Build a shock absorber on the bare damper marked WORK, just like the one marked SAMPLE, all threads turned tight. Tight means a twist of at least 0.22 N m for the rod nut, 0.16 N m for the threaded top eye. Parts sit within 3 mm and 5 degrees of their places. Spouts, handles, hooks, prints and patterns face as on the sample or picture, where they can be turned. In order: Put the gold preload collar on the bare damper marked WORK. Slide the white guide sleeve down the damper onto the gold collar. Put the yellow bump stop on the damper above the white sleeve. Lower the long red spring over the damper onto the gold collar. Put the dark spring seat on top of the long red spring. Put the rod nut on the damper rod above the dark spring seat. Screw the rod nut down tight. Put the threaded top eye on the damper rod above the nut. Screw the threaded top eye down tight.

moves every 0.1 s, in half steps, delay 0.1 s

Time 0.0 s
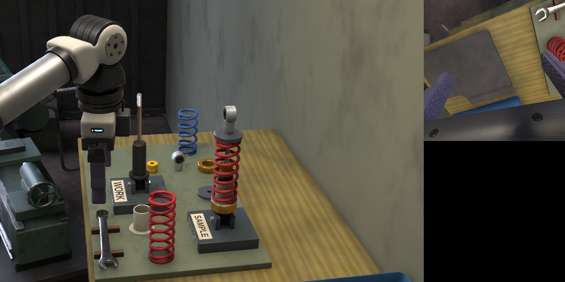C525 R463627473500600500491500600110e405600409

hold
R500494500
R500480500e500482500
R500464500e500464500
R500452500e500452500
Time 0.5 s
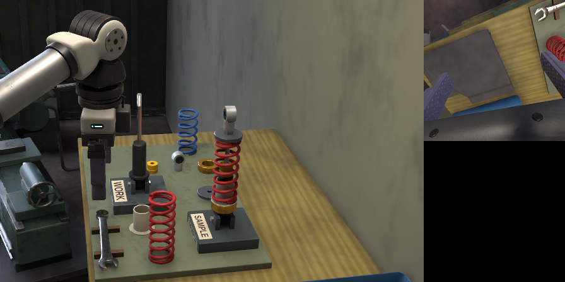C525 R463624472500600501491499600110e405599409

R500454500e500454500
R500462500e500458500
R500478500e500472497
hold
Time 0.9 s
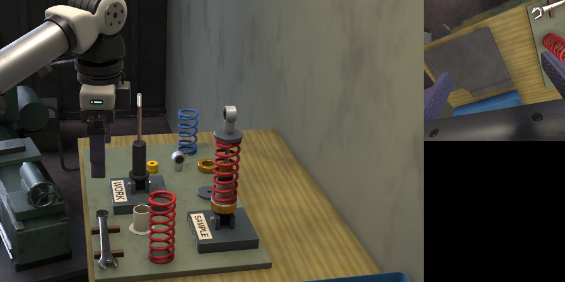C525 R463615473500600500491500600110e405589409

hold
hold
hold
hold
B500501500
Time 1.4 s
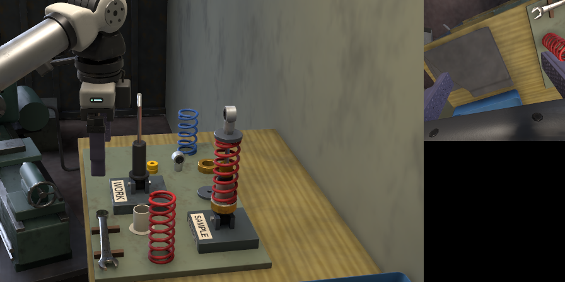C525 R463615472500600500491500600110e405588409

B499505500
B497511500
B495517500
B494522500
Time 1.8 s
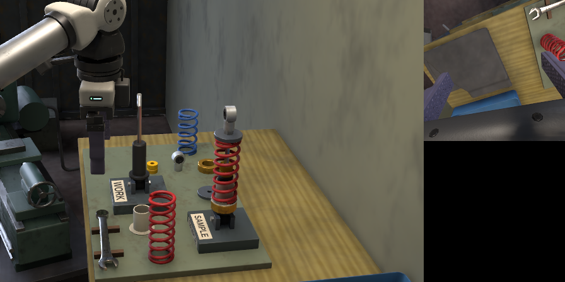C525 R462615475500600501491499600110e405588411

B493526500
B492530500
B491534500
B490538500
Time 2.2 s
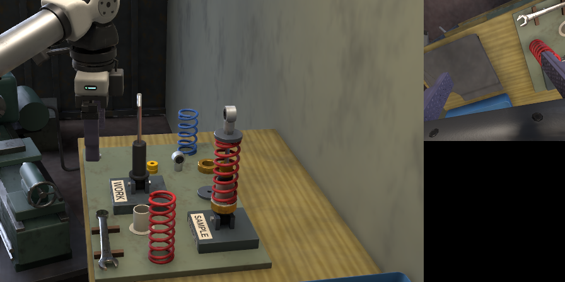C525 R458615486500600501491499600110e401588421

B489541500
B489543500
B489544500
B488545500
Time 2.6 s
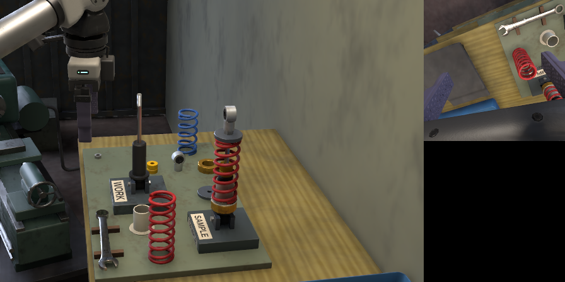C525 R452615503500600501491499600110e395588437

B488545500
B488545499
B489543499
B489541500
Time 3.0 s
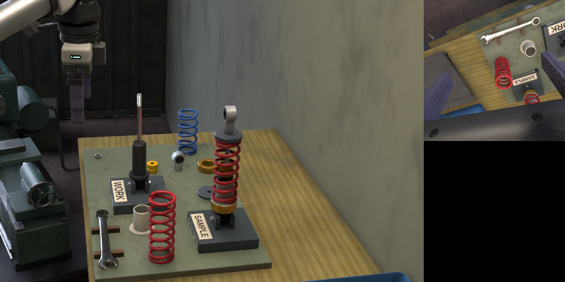C525 R446615520500600500491500600110e389588455

B490539500
B490536500
B491532500
B493528500
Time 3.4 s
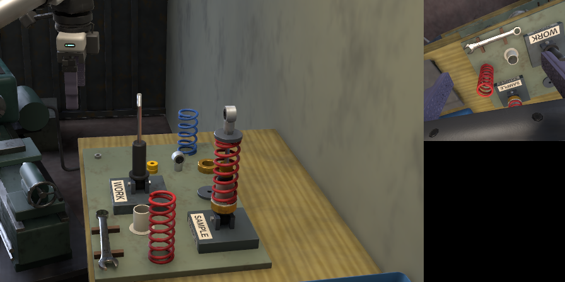C525 R441615536500600500491500600110e383588471

B494523500
B495518500
B496513500
B498508500
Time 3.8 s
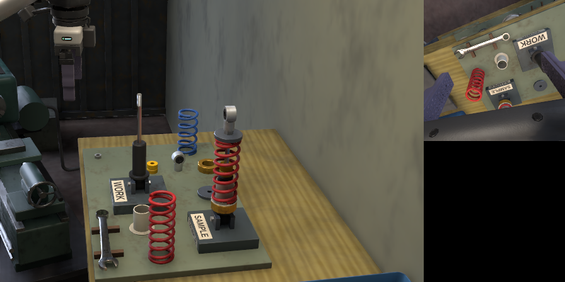C525 R438615545500600500491500600110e380588481

hold
hold
hold
hold
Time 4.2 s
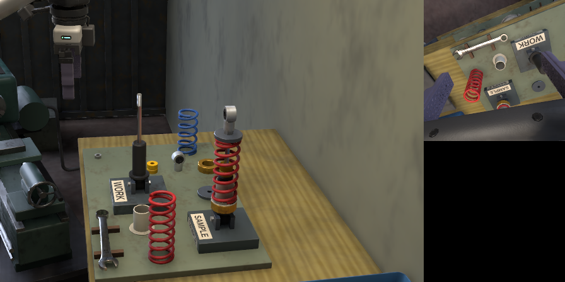C525 R437615546500600500491500600110e379588482

hold
hold
hold
R516504512500506500464
R536510528500514503500
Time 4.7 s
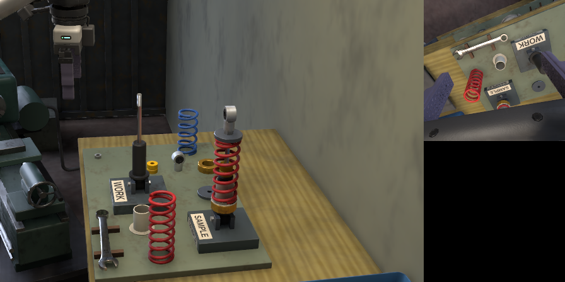C525 R437615546500600500491500600110e379588482

R560518547501522508500
R576524559502526514500
R585526566504528518500e596474559
R587528570504530521500
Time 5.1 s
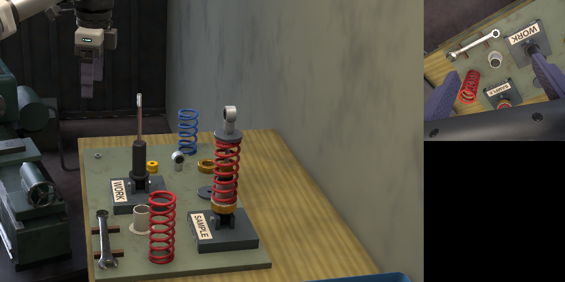C525 R448618554494600501505499600081e391584489

R586530572507530523500
R585534574506530525500
R583540575509530525500
R578546579508532522500
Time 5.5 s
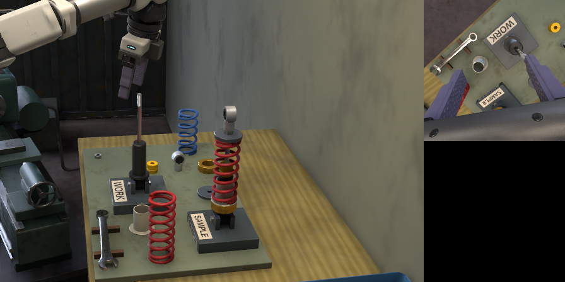C525 R465624569479597508526498596074e412583503

R572554579510534520500
R568558579509534517500
R565564579509534515500e557544560
R561570581510536513500
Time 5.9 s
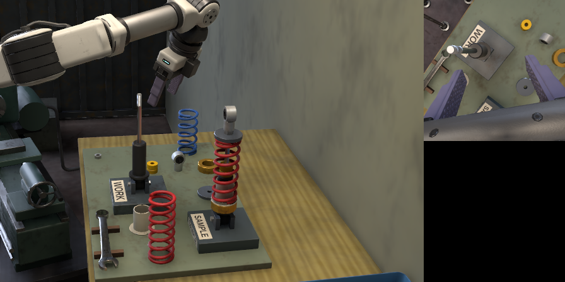C525 R481634585467592520548498588074e429592517

R558574581510538510500
R555578579510538510500
R552580576510536510500
R549584577511536509500
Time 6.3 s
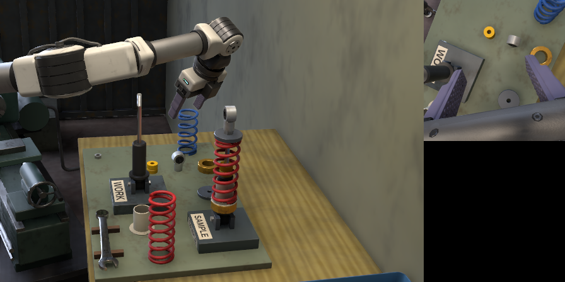C525 R493649601466588534569499572074e439602528

R547588573513536510500
R542592566515536509500
R535596555517534511500
R528592545520530510500
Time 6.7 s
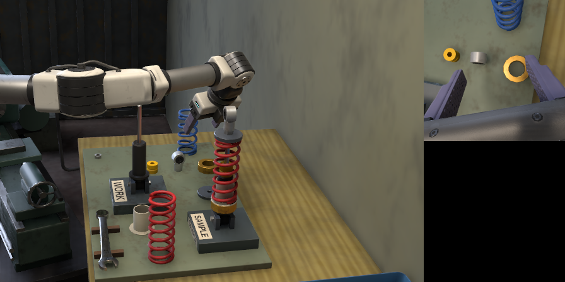C525 R502666616470582549585499553074e444616536

R517574526517520508500e505554506
R509550512513512505500e498536496
R502522504e498516496
R500508500e500512497
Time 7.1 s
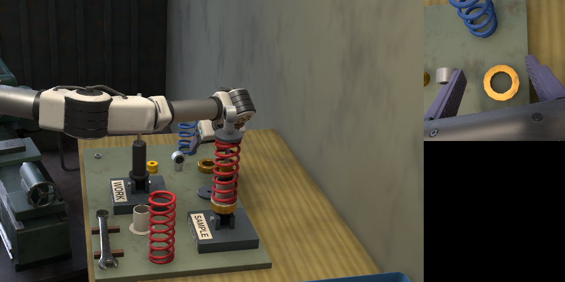C525 R506681622473574562592500540074e445627538

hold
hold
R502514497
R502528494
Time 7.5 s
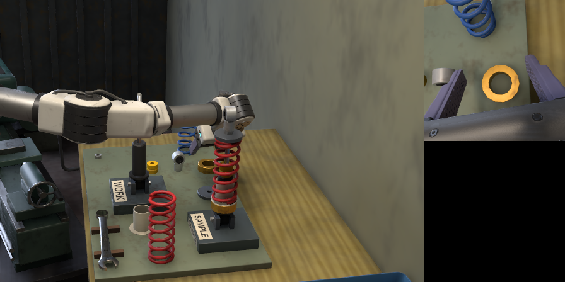C525 R506682622474573563592500539074e445628538

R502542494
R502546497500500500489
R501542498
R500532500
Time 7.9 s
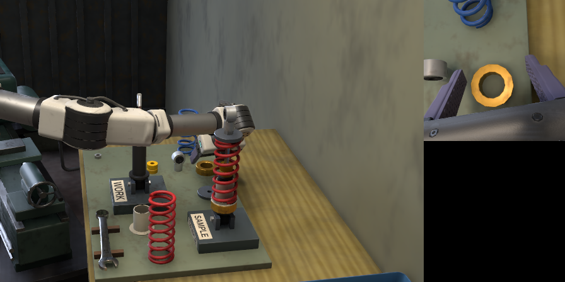C525 R507690621473573563592500539074e445633538

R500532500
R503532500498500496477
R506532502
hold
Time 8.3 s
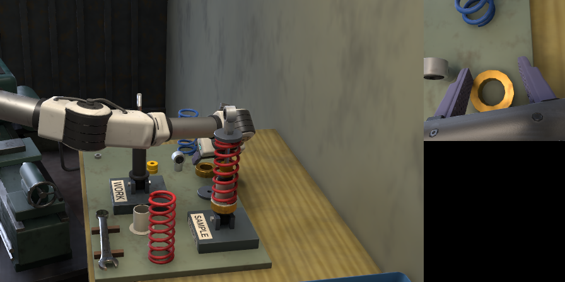C525 R506690620471572564592502539050e445634540

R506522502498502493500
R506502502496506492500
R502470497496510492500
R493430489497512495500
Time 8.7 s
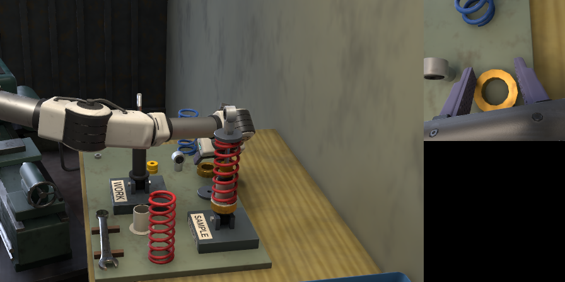C525 R506690620472572563593502538048e445633538

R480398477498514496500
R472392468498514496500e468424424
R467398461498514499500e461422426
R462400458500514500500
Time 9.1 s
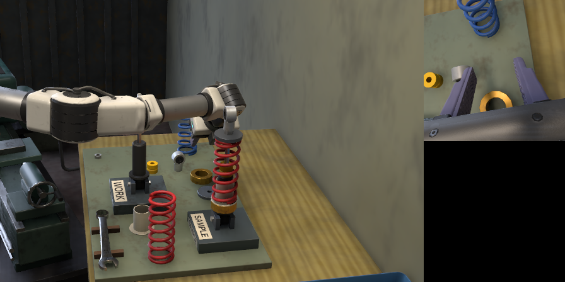C525 R503673616481574564596500529047e441621526

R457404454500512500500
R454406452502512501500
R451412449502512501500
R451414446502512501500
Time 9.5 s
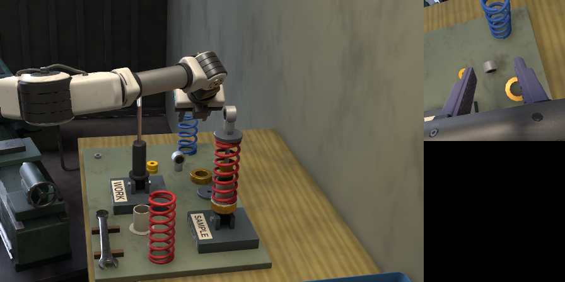C525 R495653607487574565598500519047e431608512

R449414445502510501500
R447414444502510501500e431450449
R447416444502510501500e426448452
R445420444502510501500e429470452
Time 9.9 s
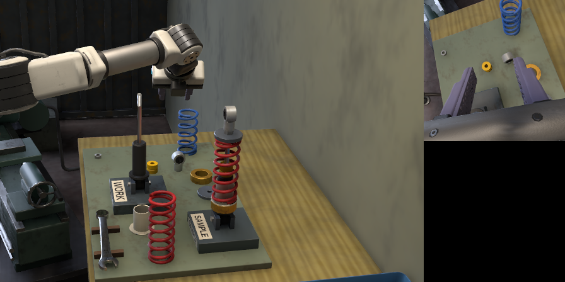C525 R485637597492574567599500512047e417597500

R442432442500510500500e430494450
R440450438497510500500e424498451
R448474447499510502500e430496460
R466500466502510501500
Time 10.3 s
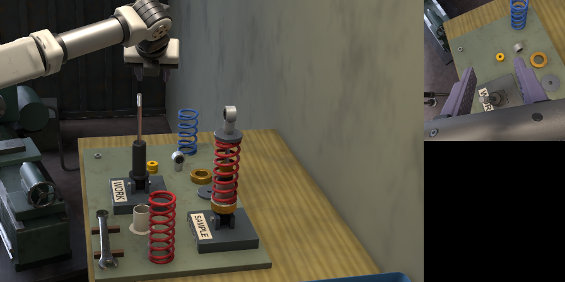C525 R472621584498574567600500503047e402593490

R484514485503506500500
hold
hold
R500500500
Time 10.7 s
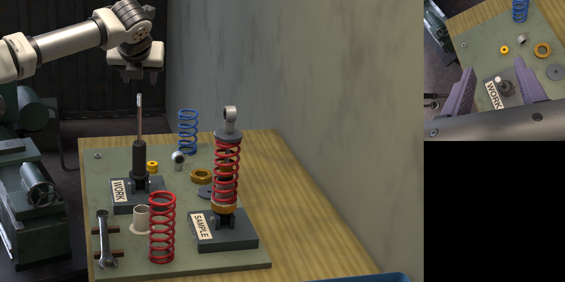C525 R467621579501573568600500498047e394594486

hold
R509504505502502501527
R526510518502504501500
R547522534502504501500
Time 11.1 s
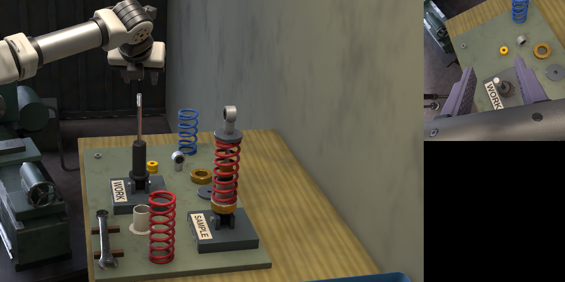C525 R468622580501573568600500498047e395594486

R567538547
R576556552
R575572551
R568584546501502498500
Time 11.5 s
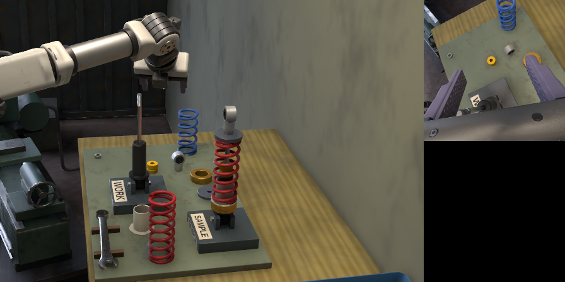C525 R482631589502573569600501497074e408597492

R562592544501506498500e554532535
R555598540500510500500e547532531
R549600541498514499500
R544604537498516499500
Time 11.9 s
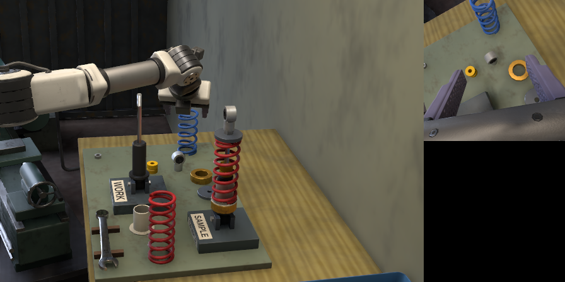C525 R494649598504572569600501492074e420604499

R541608535500516500500
R533608529500516500500
R526606522500514500500
R516590515498510499500
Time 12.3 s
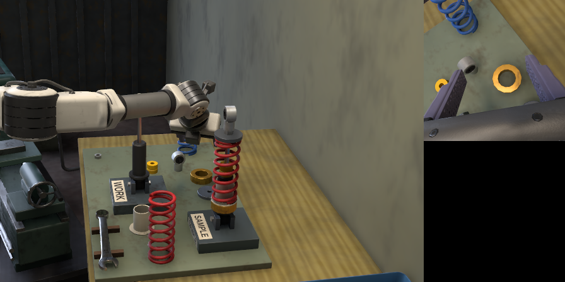C525 R502671605512573568598501482074e427613505

R509566507498508499500
R503536502
R500514500
hold
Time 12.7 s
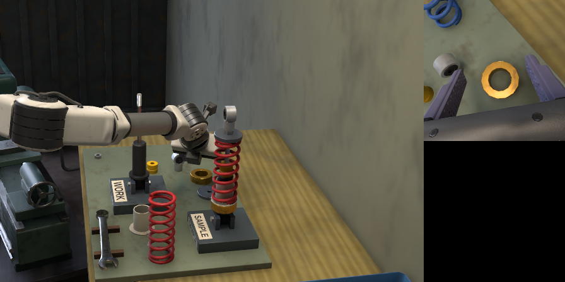C525 R504683606515573567597501477074e430619507

R500500500
hold
R500506500
R500518500
R500534500
R500544500
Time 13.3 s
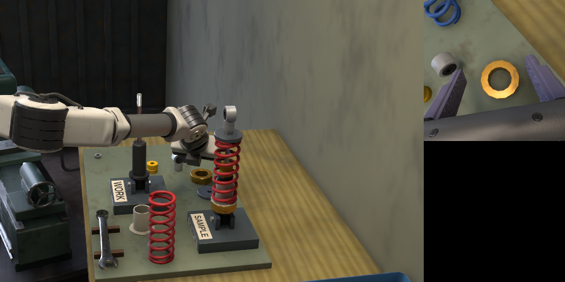C525 R504685606515573566597501477074e430620508

R500542500500500500489
R501532498
R501518498
R500508500
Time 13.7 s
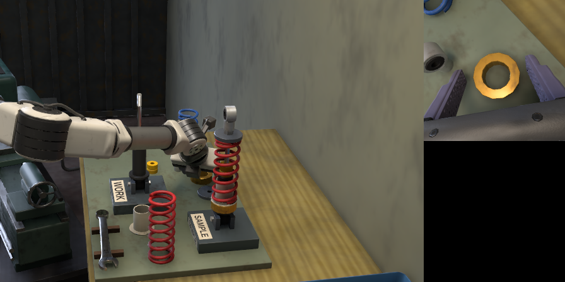C525 R504693606515573566597501477074e431624508

hold
hold
R500500500501500498484
hold
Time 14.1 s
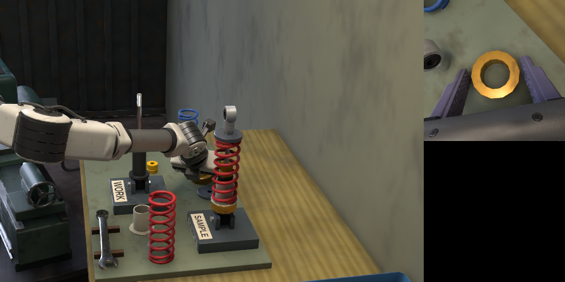C525 R504694606515573566597501477063e431625508

R500500500500500500500
hold
R500490500
R501472498500500500490
